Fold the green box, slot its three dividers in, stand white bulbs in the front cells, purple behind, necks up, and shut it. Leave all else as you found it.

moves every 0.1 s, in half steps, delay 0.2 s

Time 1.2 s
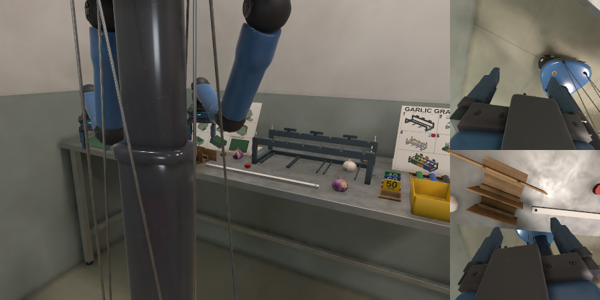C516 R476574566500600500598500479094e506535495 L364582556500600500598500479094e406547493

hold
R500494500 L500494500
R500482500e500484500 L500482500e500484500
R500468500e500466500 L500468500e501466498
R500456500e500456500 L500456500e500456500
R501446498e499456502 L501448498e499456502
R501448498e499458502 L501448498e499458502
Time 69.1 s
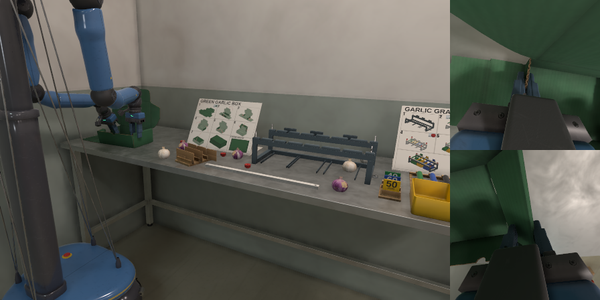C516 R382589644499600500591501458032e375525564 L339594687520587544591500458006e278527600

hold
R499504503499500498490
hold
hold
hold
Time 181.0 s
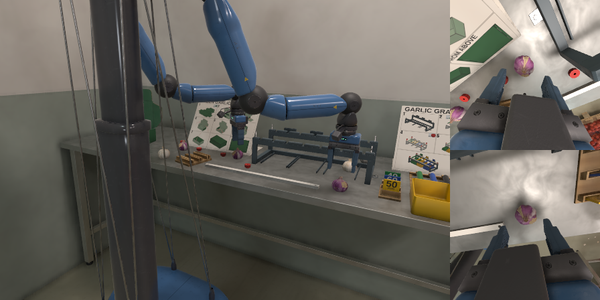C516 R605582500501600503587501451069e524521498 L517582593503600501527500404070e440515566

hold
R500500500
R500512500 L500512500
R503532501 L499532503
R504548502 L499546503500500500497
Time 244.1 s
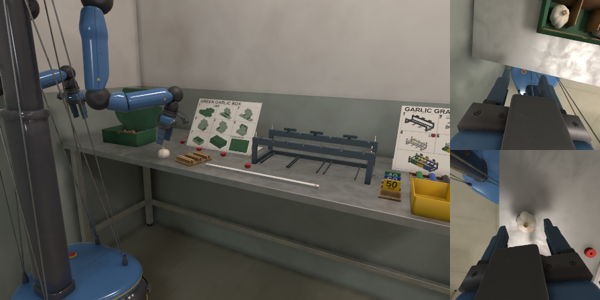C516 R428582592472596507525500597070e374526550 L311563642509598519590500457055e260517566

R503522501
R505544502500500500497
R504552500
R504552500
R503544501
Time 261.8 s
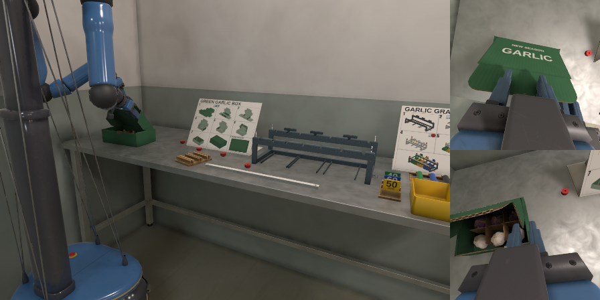C516 R389561639532566568589503455018e387520521 L359544662518591538591500458050e287527602

R550492525469468495504 L496508491498500501500
R539490544463454491500 L490526478495500503500
R533490555461446488506 L485542469491500504500
R528494560461442488500 L484552466489500505500
R518500567464440486500 L483556464489500505500
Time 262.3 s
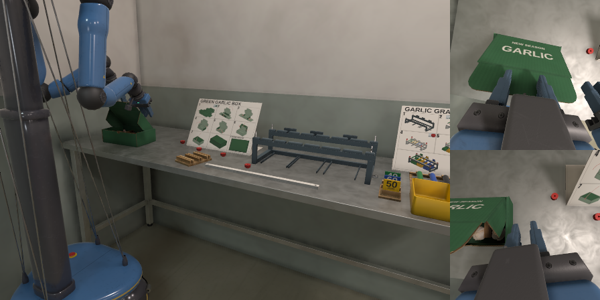C516 R404558646516584551599489488024e378526540 L357549657517592535591500458050e284527600

R505506575472438487500 L485558465489500505500
R490512580481436487503 L485560469489500505500
R475518587488436488500 L487562473489500505500
R467524593493436490500 L488562475489500505500
R465526594496436491500 L487556477491500504500
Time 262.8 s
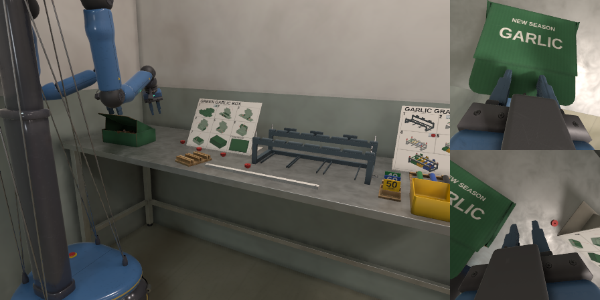C516 R405560665503593536589481542027e385525571 L354563650512596527591500458050e278526597

R463528591496438491500 L486550476493500503500
R460530583495442494500 L487544473495500503500
R454540566497456495503 L489540472496500502500
R444554545498472496500 L487540473496500502500
R438564523499486498500 L488530479
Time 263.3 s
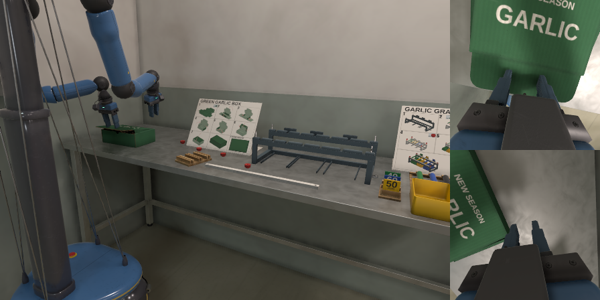C516 R395568689491596528550480584027e387517595 L350578643509598520591500458050e273526595

R436566510 L495512489
R448562498
R468550489
R486532485
R496514491
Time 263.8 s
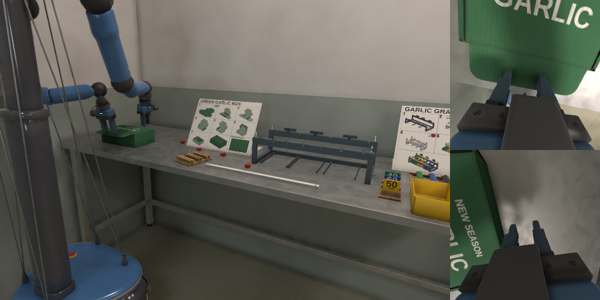C516 R380585694490596526541480589030e383515599 L349583639508598519591500458050e271526594

hold
hold
L501518502
L501534502
R500500500 L501540502
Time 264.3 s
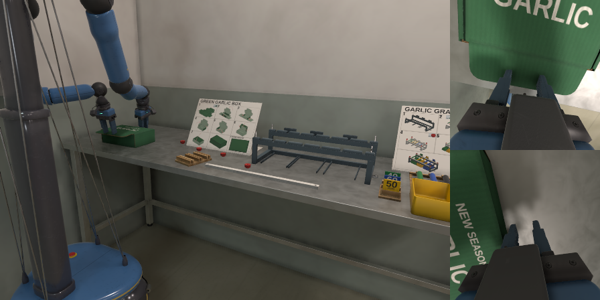C516 R379588692490596527541479589030e382515598 L349584639509598519591500458050e272526594

L498546501
L499552503
L500554504
L501556506
L502546508
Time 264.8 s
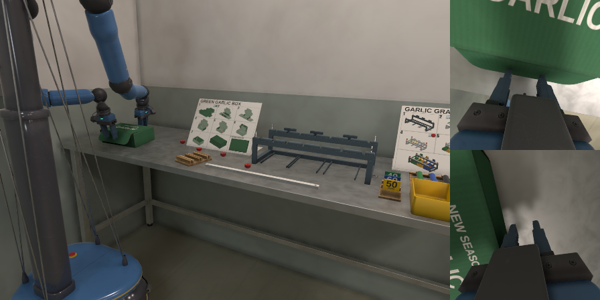C516 R378588692490596527541479589030e382515598 L349592639510598519591499458050e272526595

L502512508497500504500
L504472509
L503454507498500501500
L503452507498500501500
L506452508498498501500
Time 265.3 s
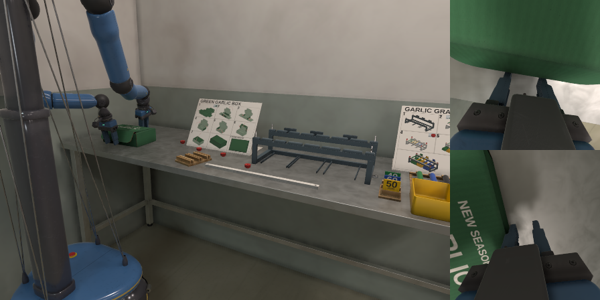C516 R379588693490596527541479589030e382515598 L349595641508598517590500457050e274526595

L507456510498498501500
L510462515496500502500
L511468523496500502500
L513476527495498503500
L516484528493498503500
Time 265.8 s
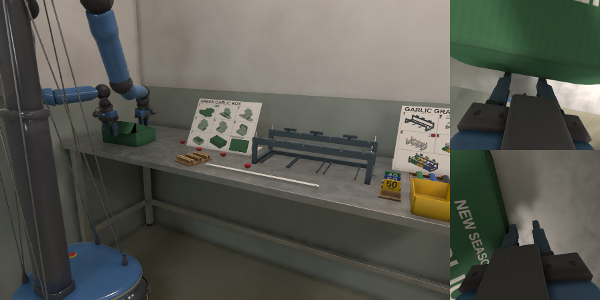C516 R379588693490596527541479589030e382515598 L350584643506599514590500457050e277526597

L517492532495500503500
L515498531495500503500
L509508518
L504516509
hold
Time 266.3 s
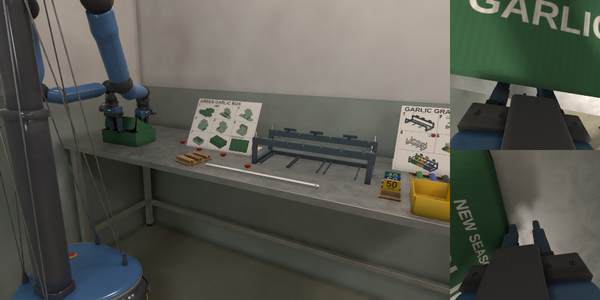C516 R379588693490596527541479589030e382515598 L354582650503600507590500457050e286527601

hold
hold
hold
R509472500
R518440500
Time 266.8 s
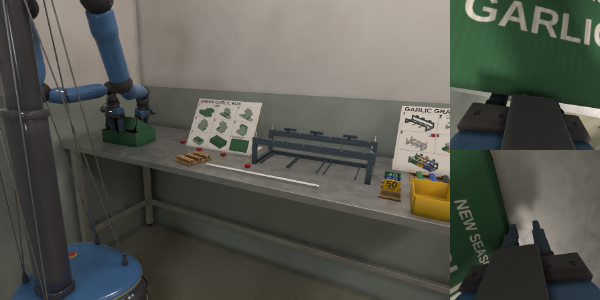C516 R379588692490596527541479589030e382515598 L354583651504600508590500457050e286527602

R521426497
R519428489497500504492
R508438465493500512500
R492454437489498519484
R482462416484498523500
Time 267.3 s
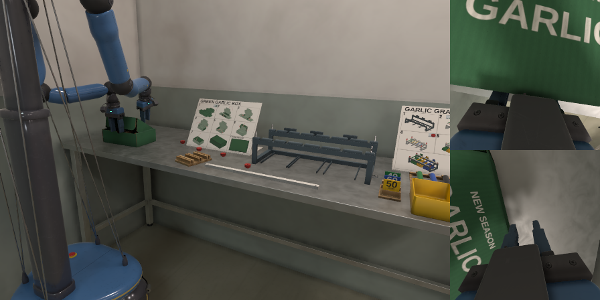C516 R383571690488596526542481589030e384517594 L354583651504600508590500457050e286527602

R478464407484498523482
R476484412488498517500
R473508424492500511500
R477522447496500506500
R484528468
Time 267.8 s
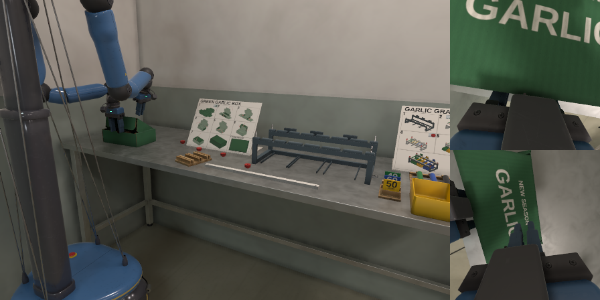C516 R378563668471594515542498591012e384523579 L354583651504600508590500457050e286527602

R491528482
R494528487
R493530486
R494526487 L500504500
R497516493 L496494491
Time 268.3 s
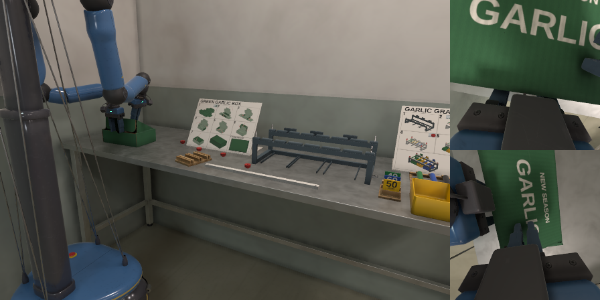C516 R374570660469594515542500591012e383525572 L354583651504600508590500457050e286527602

L489486481
L479480470502498499500
R499502498 L464480462504500498500
R498510496 L444474471505500497500
R497522495 L424466485505500497503
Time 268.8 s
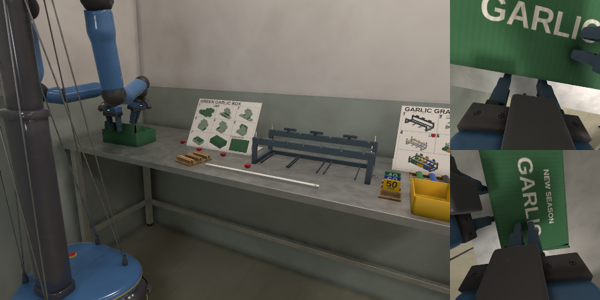C516 R374573659469594514542500591012e383525571 L349580645504600509590500457050e279527597

R497526493 L412462493505500497500
R497524495 L408462497505500497504
R498524496 L406460498507500497500
R499524498 L407460496508500498500
R499524498 L413464495506502499500
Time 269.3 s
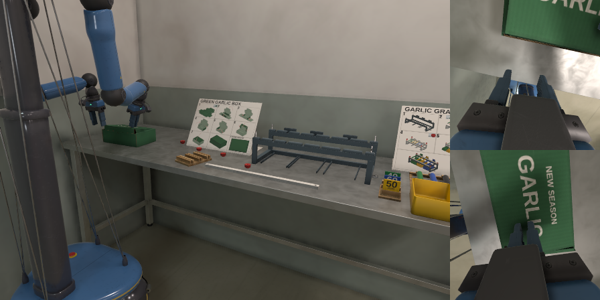C516 R373579658469594514542500591012e383525570 L326569642508599515590499457054e262522581

R499522498 L425468496504502498500
R501514497 L455480499
L486494502503500501500
hold
hold
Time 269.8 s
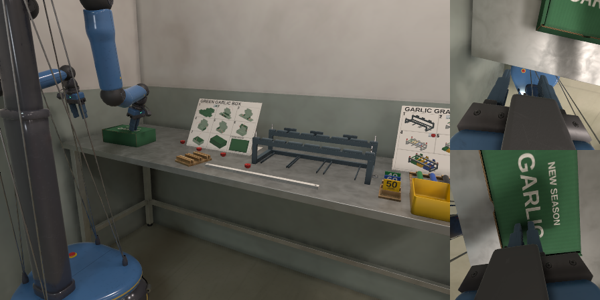C516 R373582657469594515542499591013e383525569 L310563641509598518590499456054e260517566

hold
hold
R499484498 L502500499
R501460497497502499503
R506446488497512499500
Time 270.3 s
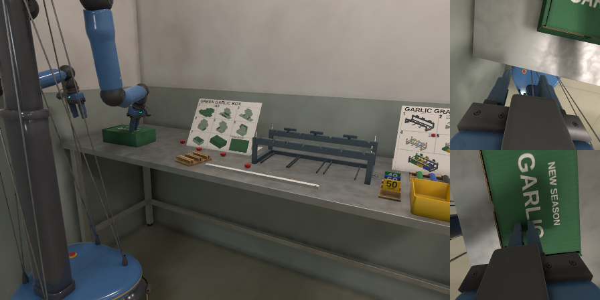C516 R373581657469594515542500591012e383525569 L310563641509598519590500456054e260517566

R511450472497524499509
R520466448497540499500
R529478431496556500516
R534484422495564498500
R533486420494566496507
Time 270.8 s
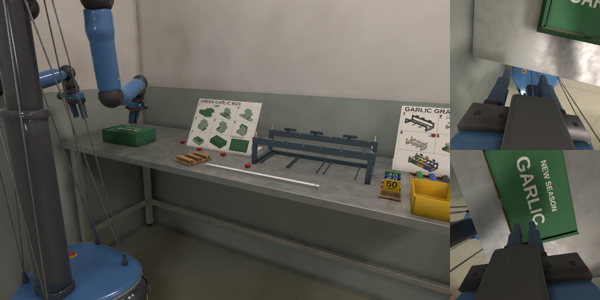C516 R376571649474595519563501578028e381527556 L310563642509598518590500456054e260517566

R532488418493566499500
R535488419493566499507
R535488419494566496500
R534488417494566496507
R535488415495566498500
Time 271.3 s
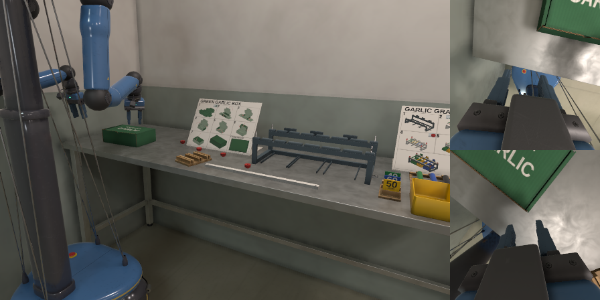C516 R386567627490596525597503526042e377524532 L310563642509598518590500456054e260517566

R533488416493566499506
R531488421493562499500
R527488432495554498500
R516494459496532497500
hold
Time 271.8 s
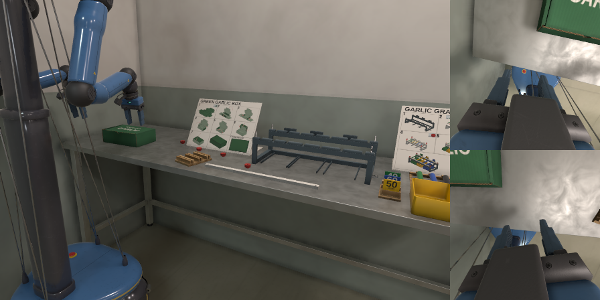C516 R395563604506598521594501466055e370517514 L310563641509598519590500456054e259517566

hold
R501500502
hold
R500500500500500500500
hold
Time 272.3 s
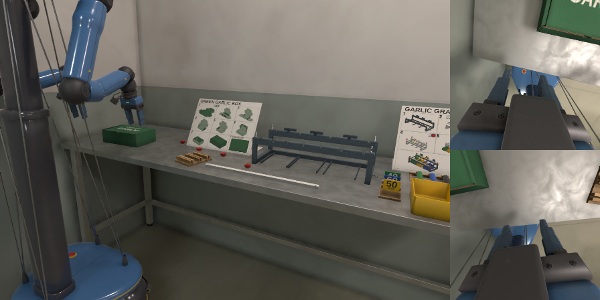C516 R396563601509598519590500457055e370516513 L311563642509598518590500456054e259517566

hold
hold
hold
hold
hold
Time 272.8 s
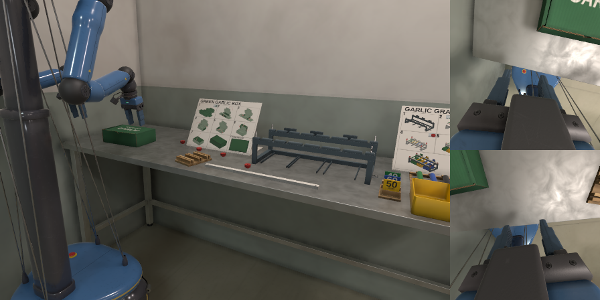C516 R396563601509598519590500457055e370516513 L310563641509598518590500456054e259517566

hold
hold
hold
hold
hold
